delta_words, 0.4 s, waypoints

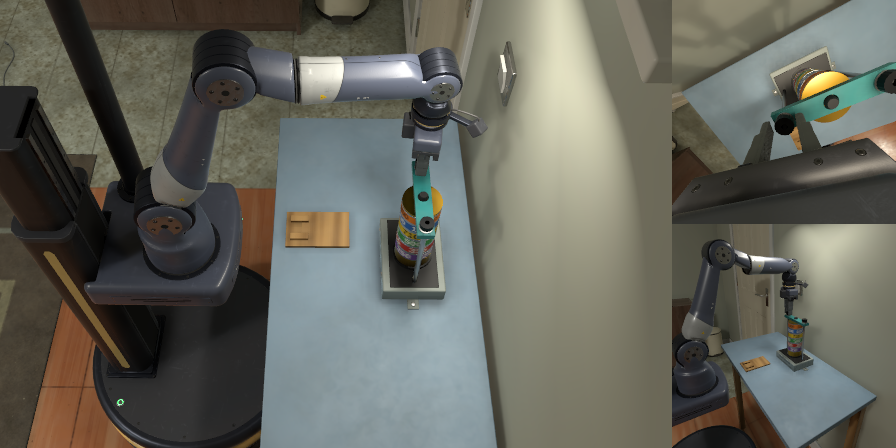R 170 1017 791, 0 100 0, -14 0 -99, 34. Base. Camera 1284, 1 84 54, 100 -1 0

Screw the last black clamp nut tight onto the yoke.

R near 1 cw 41 close 22 B500500500
